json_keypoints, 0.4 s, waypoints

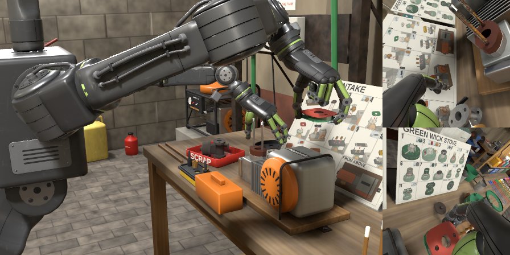R 563 -244 262, 0 0 -100, 60 -80 0, 66, tips 16 6 124, 24 87 125, 6 86 125, -10 43 56, -22 42 51. L 663 133 101, 23 8 -97, -50 87 -4, 96, tips 15 12 123, 24 -105 124, 6 -106 125, -10 -40 66, -22 -39 59. Base. Camera 6 -954 474, 35 90 -26, 93 -37 -4
{"right": {"points": [562.4, -244.4, 381.9, 536.9, -209.6, 262.0, 588.2, -278.4, 261.9], "thumb": [16.4, 5.7, 124.1], "index": [24.3, 87.0, 125.1], "middle": [6.2, 86.0, 125.1], "ring": [-10.1, 42.9, 56.3], "little": [-22.0, 42.1, 51.4]}, "left": {"points": [635.9, 123.1, 217.9, 634.4, 183.0, 98.9, 692.0, 82.5, 104.0], "thumb": [15.2, 12.0, 122.6], "index": [23.7, -105.4, 124.4], "middle": [6.3, -106.5, 125.2], "ring": [-10.0, -40.3, 66.1], "little": [-21.6, -38.5, 59.3]}, "base": [0.0, 0.0, 0.000]}

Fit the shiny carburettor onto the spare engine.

{"right": {"points": [562.3, -244.2, 382.2, 541.1, -215.3, 262.3, 583.8, -272.7, 262.2], "thumb": [15.4, 17.7, 124.1], "index": [23.2, 79.9, 125.0], "middle": [6.0, 81.1, 125.0], "ring": [-9.8, 42.4, 56.8], "little": [-21.6, 41.5, 52.1]}, "left": {"points": [632.7, 122.6, 156.7, 631.5, 182.6, 37.6, 688.2, 81.5, 42.7], "thumb": [14.9, 12.3, 122.6], "index": [23.6, -105.0, 124.6], "middle": [6.2, -106.3, 125.2], "ring": [-10.1, -40.2, 65.4], "little": [-21.2, -38.6, 58.7]}}
